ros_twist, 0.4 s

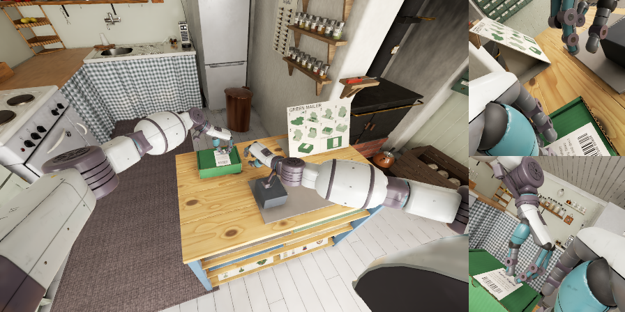R 648 -212 158, 54 20 -82, 77 28 58, 8, tips 21 38 153, 24 78 155, 9 54 93. L 775 -118 109, 1 -9 -100, -2 100 -9, 8, tips 20 -42 154, 30 -71 154, 6 -70 155. Base. Head -13 45. Camera 107 -18 750, 69 -16 -71, -22 -97 0

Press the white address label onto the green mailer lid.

right_twist: {linear: {x: 0.019, y: -0.057, z: 0.033}, angular: {x: -0.05, y: 0.08, z: 0.29}}
right_gripper: {position: 0.008}
right_thumb: {thumb_x: 0.000, thumb_y: 0.000, thumb_z: 0.000}
right_index: {index_x: 0.000, index_y: 0.000, index_z: 0.000}
right_middle: {middle_x: 0.000, middle_y: 0.000, middle_z: 0.000}
left_twist: {linear: {x: -0.046, y: -0.004, z: -0.016}, angular: {x: -0.01, y: 0.01, z: -0.04}}
left_gripper: {position: 0.004}
left_thumb: {thumb_x: 0.000, thumb_y: -0.003, thumb_z: -0.001}
left_index: {index_x: 0.000, index_y: 0.000, index_z: 0.000}
left_middle: {middle_x: 0.000, middle_y: 0.000, middle_z: 0.000}
cmd_vel: {linear: {x: 0.000, y: 0.000}, angular: {z: 0.000}}
head: {pan: 0.00, tilt: 0.00}
